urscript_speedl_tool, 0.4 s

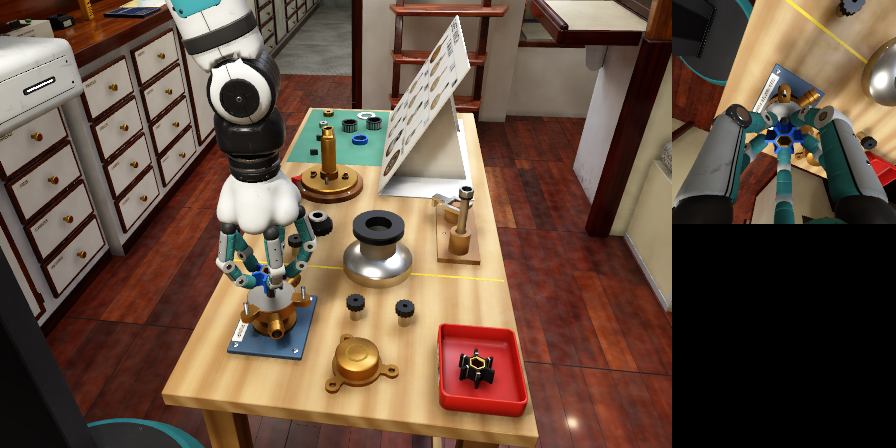R -101 426 528, 0 100 0, 85 0 -53, 35, tips 0 -26 146, 25 -9 147, 18 23 147, -12 17 147, -27 -9 146. Base. Camera 529, -1 56 83, 100 2 0

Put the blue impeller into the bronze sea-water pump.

speedl(in_tool([0.001, -0.001, 0.041, 0.00, 0.00, 0.00]), a=5)
rq_move(223)
set_thumb([0.000, 0.000, 0.000])
set_index([0.000, 0.000, 0.000])
set_middle([0.000, 0.000, 0.000])
set_ring([0.000, 0.000, 0.000])
set_little([0.000, 0.000, 0.000])
set_base([0.000, 0.000, 0.000])
